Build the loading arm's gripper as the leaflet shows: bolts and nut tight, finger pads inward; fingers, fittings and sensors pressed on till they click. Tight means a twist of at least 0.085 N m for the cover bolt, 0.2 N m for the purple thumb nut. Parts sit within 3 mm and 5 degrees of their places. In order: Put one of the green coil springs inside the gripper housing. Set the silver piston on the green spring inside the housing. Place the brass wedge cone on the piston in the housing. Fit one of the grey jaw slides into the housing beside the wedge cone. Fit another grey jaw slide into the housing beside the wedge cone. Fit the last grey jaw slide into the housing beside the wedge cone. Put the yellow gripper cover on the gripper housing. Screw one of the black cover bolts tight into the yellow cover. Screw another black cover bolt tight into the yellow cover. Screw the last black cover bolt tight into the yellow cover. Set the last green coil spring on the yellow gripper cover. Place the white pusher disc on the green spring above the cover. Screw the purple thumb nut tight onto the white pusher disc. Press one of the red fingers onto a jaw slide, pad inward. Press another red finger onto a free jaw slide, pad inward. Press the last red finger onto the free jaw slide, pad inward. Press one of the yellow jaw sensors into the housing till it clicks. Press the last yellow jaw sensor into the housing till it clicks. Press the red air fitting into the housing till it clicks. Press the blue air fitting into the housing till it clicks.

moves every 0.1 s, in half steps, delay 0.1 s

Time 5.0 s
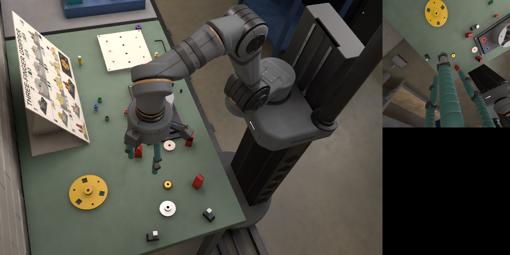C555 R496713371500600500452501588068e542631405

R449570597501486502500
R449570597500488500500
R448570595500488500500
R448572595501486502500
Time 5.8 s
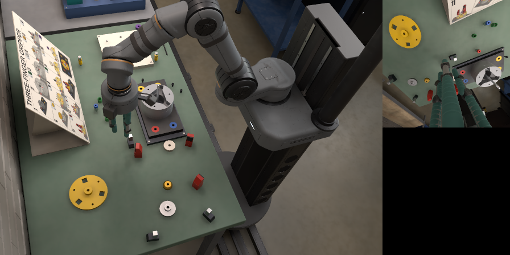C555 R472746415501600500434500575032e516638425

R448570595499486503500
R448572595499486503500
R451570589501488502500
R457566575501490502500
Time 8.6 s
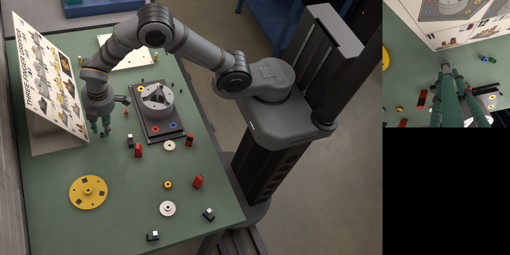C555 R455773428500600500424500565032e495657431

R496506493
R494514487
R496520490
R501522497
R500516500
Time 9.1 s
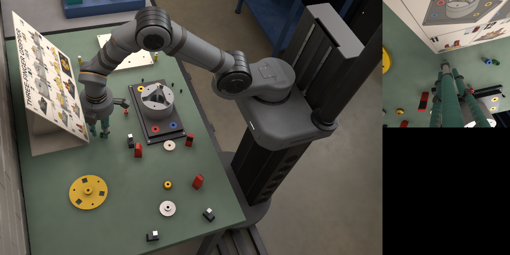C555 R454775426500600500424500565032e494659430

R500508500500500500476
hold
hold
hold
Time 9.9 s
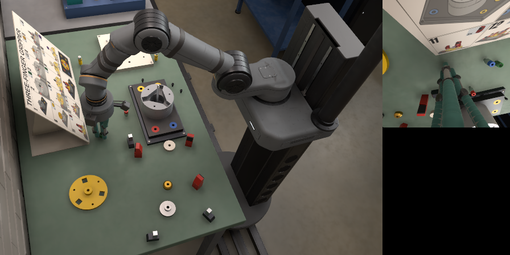C555 R454778426500600500424500565014e493660429

R505468504
R521446515
R541430529
R563426546
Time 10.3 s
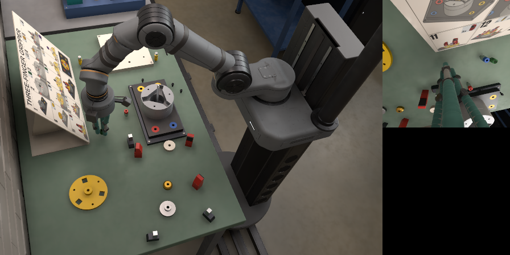C555 R456771427499600500424499565014e497655431

R578432558
R583438562
R583438559
R586438560e587450527
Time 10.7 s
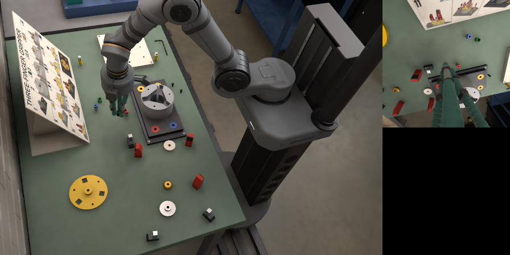C555 R473754440498600500424499565014e517636440

R587438562e591456522
R586438560e595464521
R579442557
R567454548
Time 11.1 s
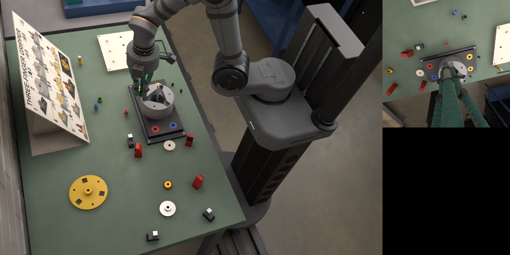C555 R489742451498600500424499565014e533629443

R551470537
R530494522
R512512509
R501514502
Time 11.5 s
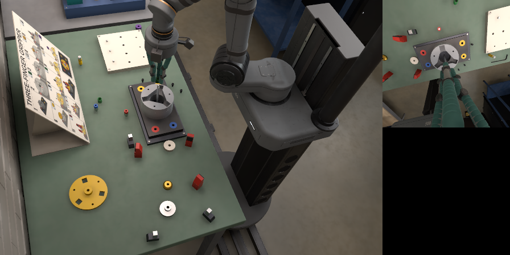C555 R501736459499600500424499565014e546626445

R500506500
hold
hold
hold
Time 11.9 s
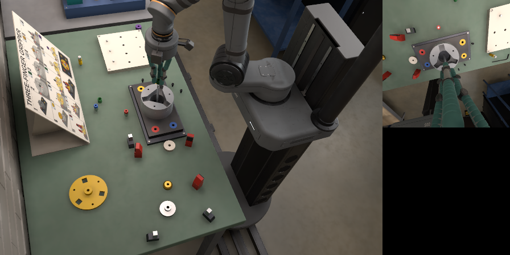C555 R501737459500600500424500565014e545626446

hold
R502506499
R503514498
R503522498
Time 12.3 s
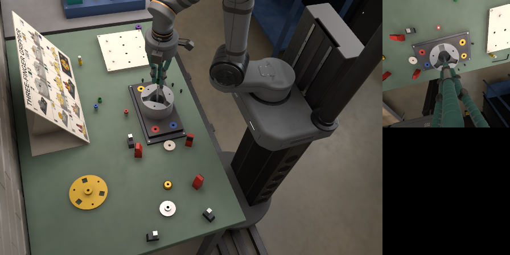C555 R501738459500600500424500565014e544626446

R500528500
R500546500
R500564500
R503572501
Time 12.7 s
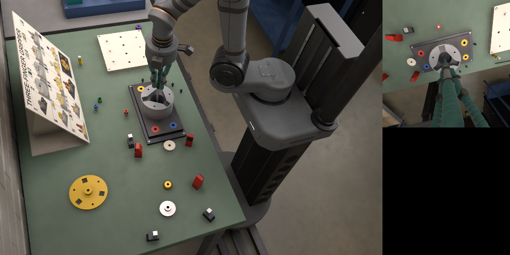C555 R501745459500600500424500565014e539627447

R503574501e431528510
R503572501e430536508
R503570501e438540510
R503552501e454534509
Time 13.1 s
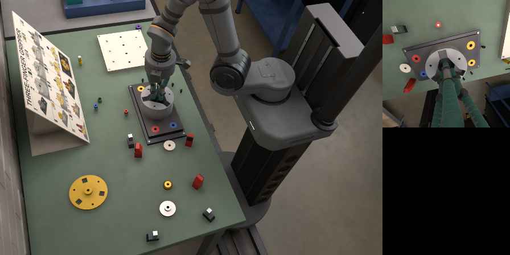C555 R501761458500600499424500565014e524633450

R503534501e474524504
R503516501
hold
hold
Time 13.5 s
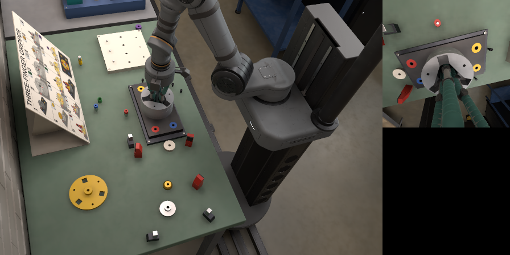C555 R501769458500600500424500565014e517639452

R503502501
hold
hold
R503504501499500498514
R503504501500500500506
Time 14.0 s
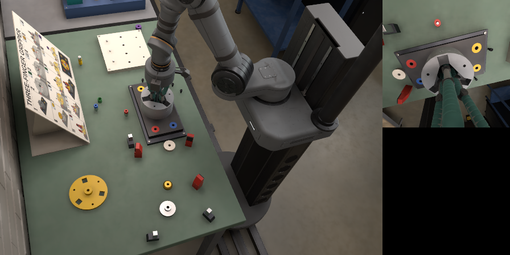C555 R501769458500600500424500565015e517639452

hold
hold
R502490499
R502474499e527486483
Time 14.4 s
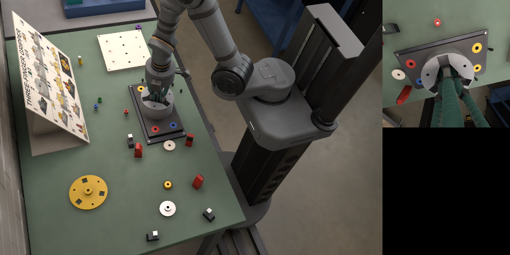C555 R501769458499600500424500565020e517639452

R500452500e549476470
R500428500e569466460
R500414500e574466457
R498408501
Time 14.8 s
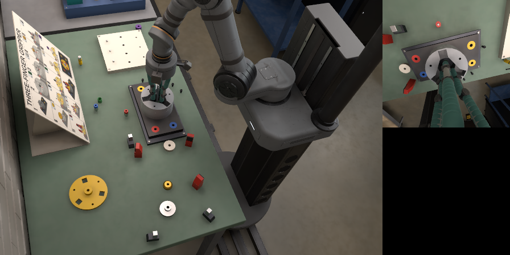C555 R502757458499600500424500565021e527634446

R499412498
R500418493
R502440473501500497517
R508476444
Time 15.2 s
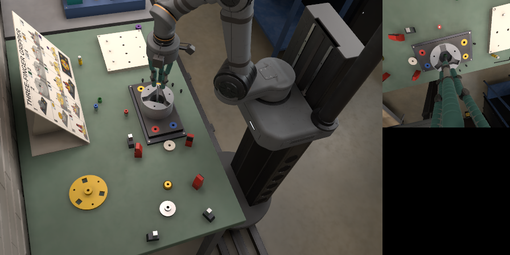C555 R502739457499600500424499565021e542628438

R512510413499500498500
R516530392
R518538384
R519540381
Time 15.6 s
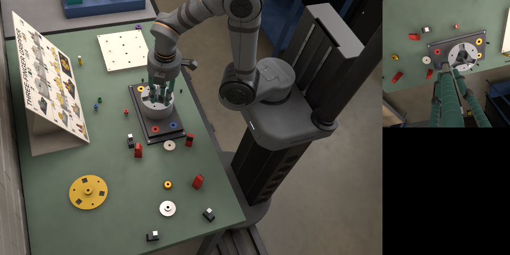C555 R504741438500600500424500565038e546627429

R519540381
R520540380
R520540380
R519540381
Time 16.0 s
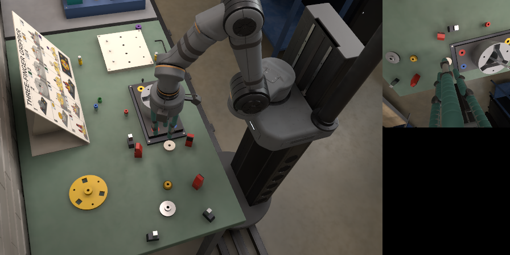C555 R509751409500600501424500565038e543630413

R517540379
R517538382
R517540379
R517540379
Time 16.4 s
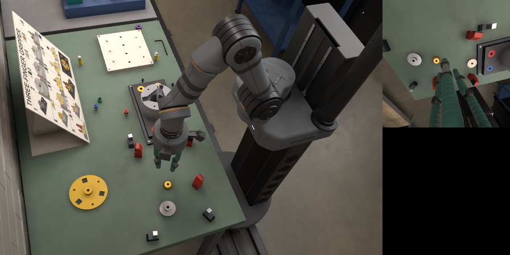C555 R512759387500600501424500565038e541635400

R517540386
R514540400
R510538428
R503536463
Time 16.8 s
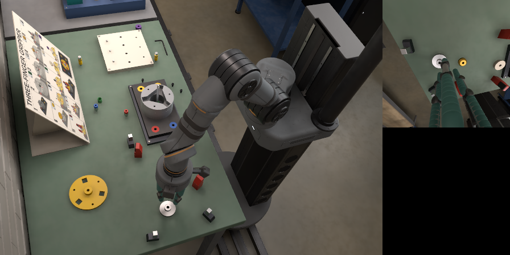C555 R516768364500600501424499565038e540643383

R497528488
R496512498
hold
R500500500
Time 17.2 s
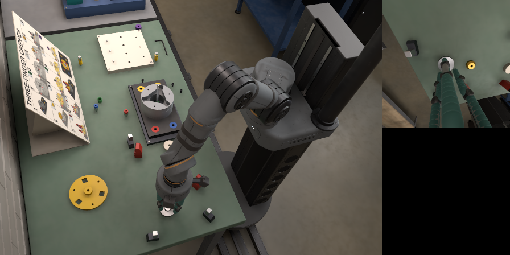C555 R516773361500600500424500565038e539648378

hold
hold
hold
R496506500
R493516500
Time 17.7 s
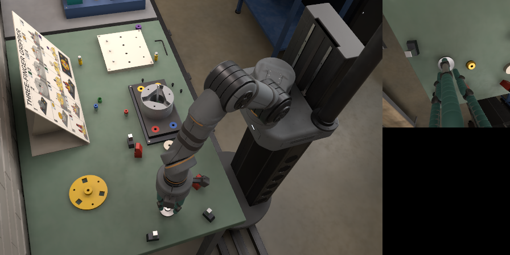C555 R516773361500600500424500565038e538648378

R495520499
R499518498
R500512500
R501506502500500500475
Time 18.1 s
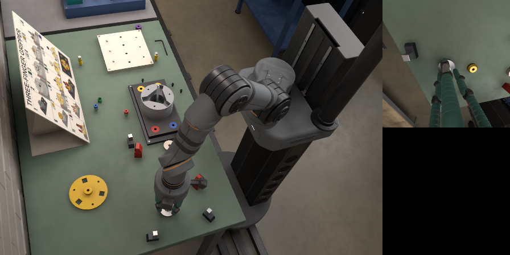C555 R515776360500600500424500565038e536651377

hold
hold
hold
hold
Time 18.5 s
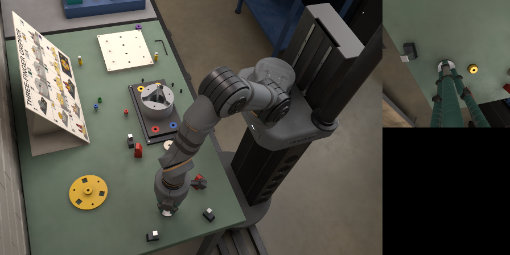C555 R515777361500600500424500565021e536651377

hold
R500496500
R500484500
R499468505
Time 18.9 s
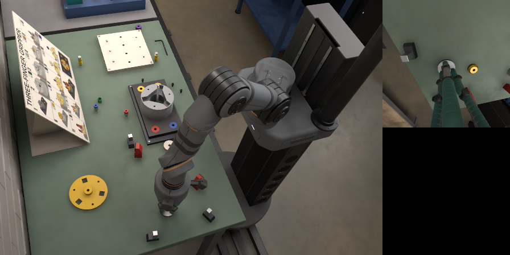C555 R515777361500600500424500565021e537650377

R496448528e522464536
R491436555e523454554
R488440584
R484450604
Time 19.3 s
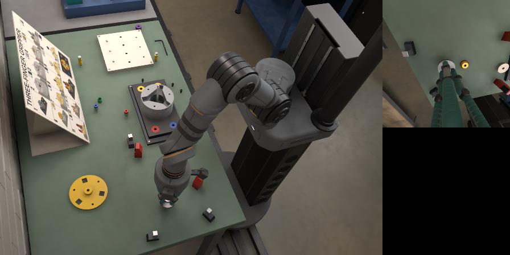C555 R514765368499600499424500565021e541641388

R481456615
R481454615
R483454614
R485456613
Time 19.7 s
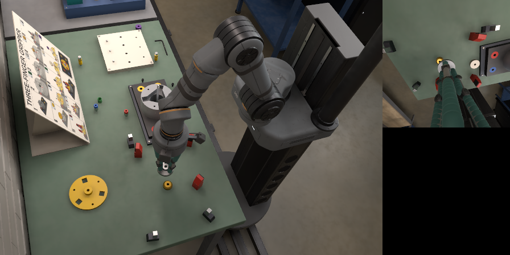C555 R511756390499600499424500565021e542634402

R483456614
R481454615
R481454615
R482454616
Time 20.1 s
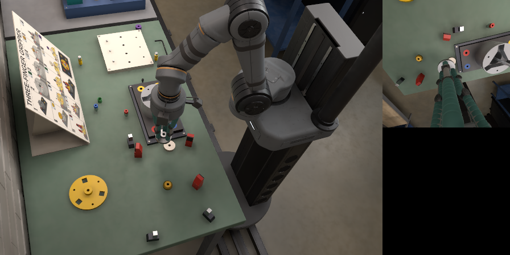C555 R508746414500600499424500565021e547628417

R482456616
R481456615
R482456612
R483462606
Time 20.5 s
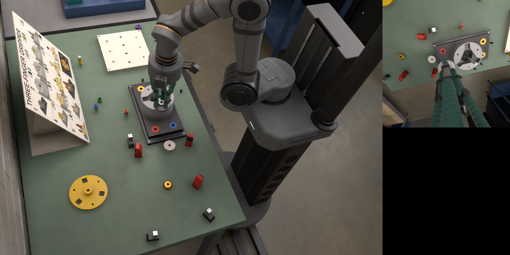C555 R504737438500600499424500565021e549626428

R486484588
R490508565
R493526535
R497530514
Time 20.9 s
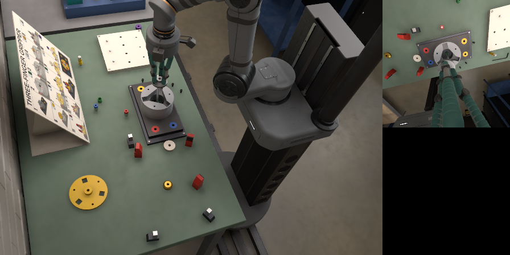C555 R502733457500600499424501565021e546626437

R499520503
hold
hold
R500500500
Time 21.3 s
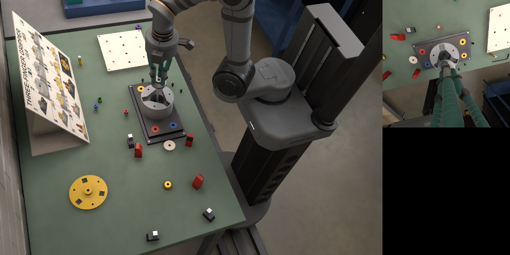C555 R501737459500600500424500565021e543627439

hold
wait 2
R502508499
R501516497
R499524498
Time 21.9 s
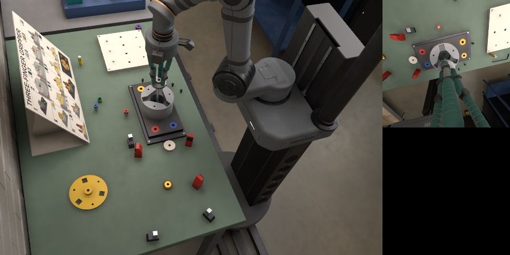C555 R501738459500600500424500565021e543627439

R500534500
R501554502
R500570500e450522514
R502578499
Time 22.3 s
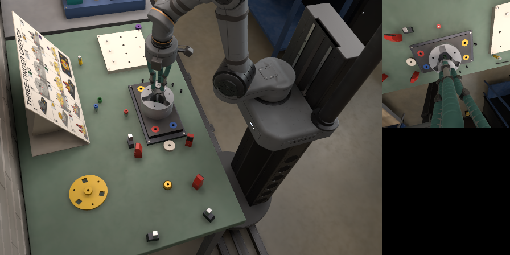C555 R501746458500600500424500565021e537629442

R502576499
R502558499
R503538501e478524506
R503516501
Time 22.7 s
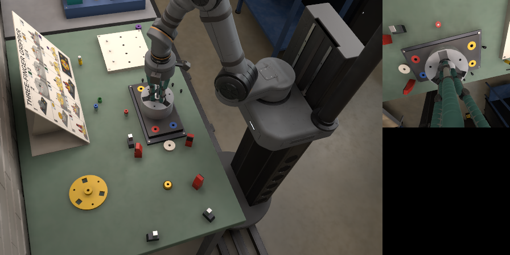C555 R501762458500600500424500565021e525635446

R502504499
hold
hold
R502502499500500500515
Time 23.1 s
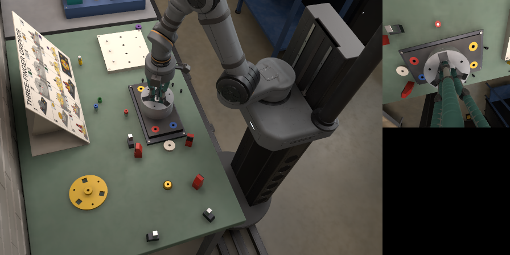C555 R501764458500600500424500565021e524637446

R502502499500500500506
hold
hold
R500492500
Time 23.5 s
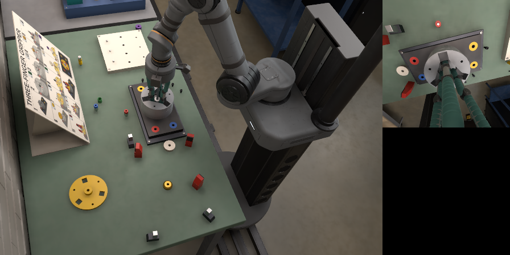C555 R501764458500600500424500565026e524637446

R500476500
R500450500
R501426502
R500412500
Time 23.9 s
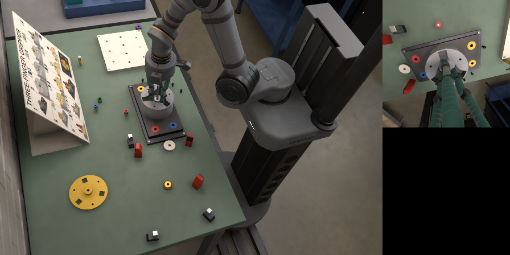C555 R501758458500600500424500565027e528634444

R499408498
R502422487499500498519
R505450466
R511484437
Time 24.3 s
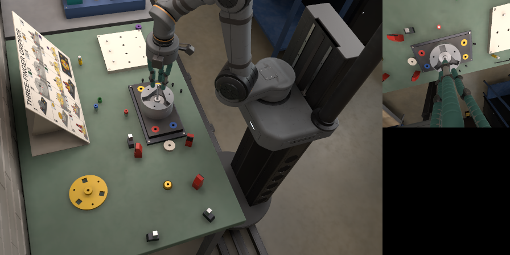C555 R502740457499600500424499565027e542628437

R516520408
R521540389
R522546383
R522544383
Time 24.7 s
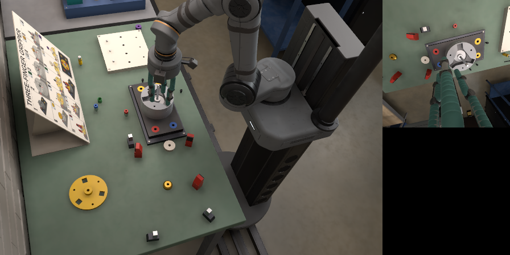C555 R505742439500600500424500565046e546628428

R524544382e495516435
R524546382e495520430
R525546379
R521546381
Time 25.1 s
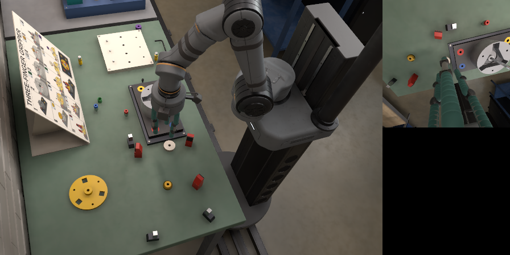C555 R510753411500600500424500565046e543632411

R520546383
R520552391
R518566411
R511566442
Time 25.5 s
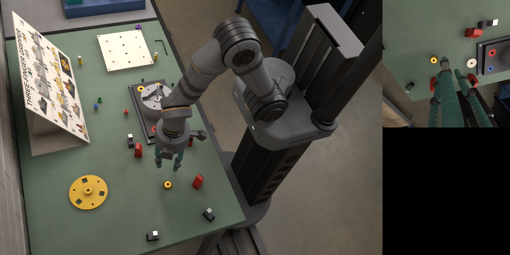C555 R514763389500600501424500565046e541638398

R502552473
R498532492
R498514501
hold
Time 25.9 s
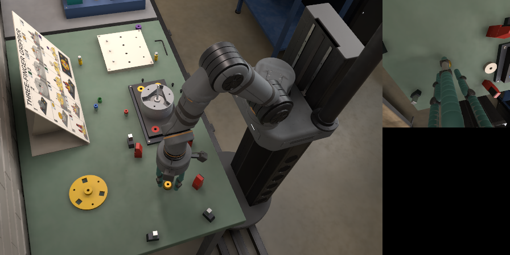C555 R515774381500600500424500565046e535646390

R498500501
hold
hold
R500500500
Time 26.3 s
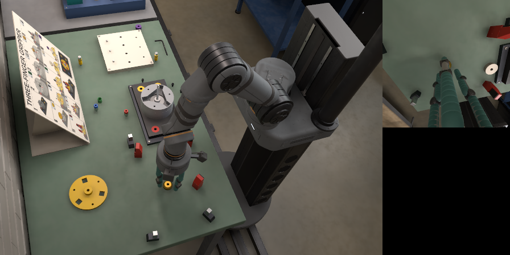C555 R515775381500600500424500565046e535646390

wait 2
R497510499
R496518500
R497522499
R500520500
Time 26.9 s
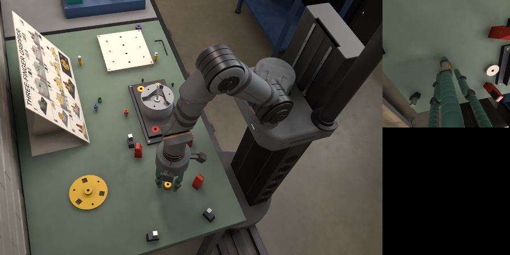C555 R515777381500600500424500565046e533648389

R500512500
R500504500500502500475
hold
R500500500500500500500
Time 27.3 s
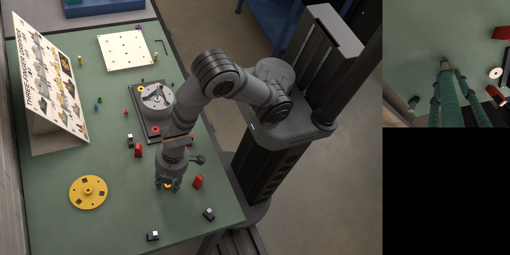C555 R515779381500600500424500565043e531650389

hold
hold
hold
R500498500
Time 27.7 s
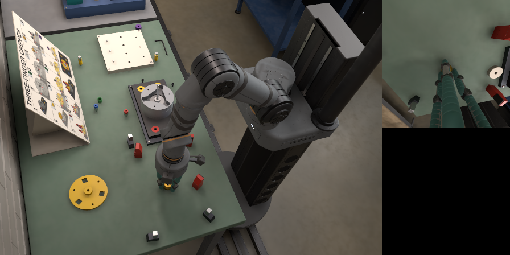C555 R514779381500600500424500565030e531650389

R498482501
R498464508
R495442534
R489428563
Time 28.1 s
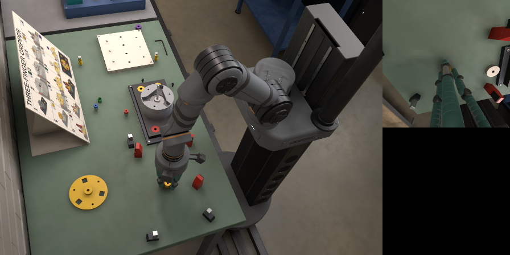C555 R514776382500600500424500565029e533647390

R483428590
R480438609
R479442616
R479442619
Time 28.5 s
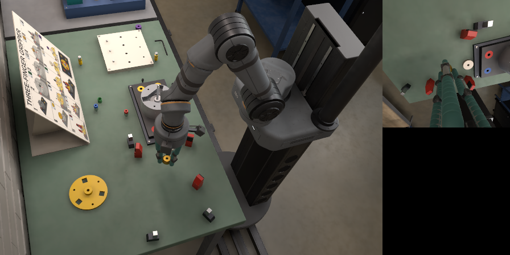C555 R511761399499600499424500565029e539635406

R479442619
R479442616
R479442616e522486547
R478442617
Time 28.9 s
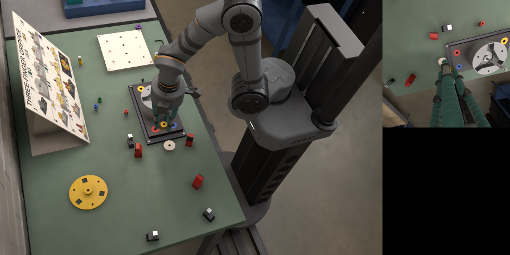C555 R507748424500600499424500565029e545629421

R478440617
R480446613
R485470594
R488496568
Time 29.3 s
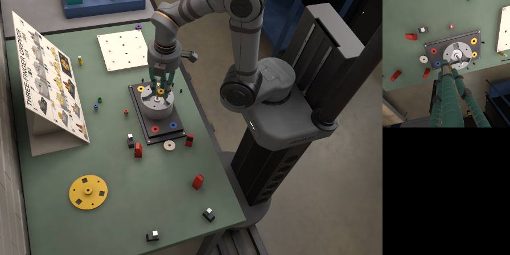C555 R503735451500600499424500565029e546627433

R492520540
R496530516
R499522503
R500508500
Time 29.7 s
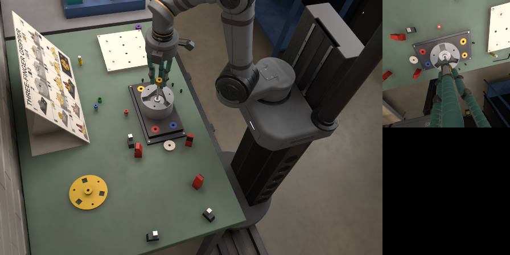C555 R501738458501600499424501565029e542628437

hold
hold
hold
R500506500
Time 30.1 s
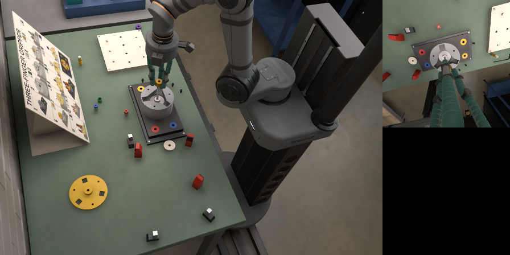C555 R501739458500600500424500565029e541628437

R500514500
R500520500
R500526500
R502542499
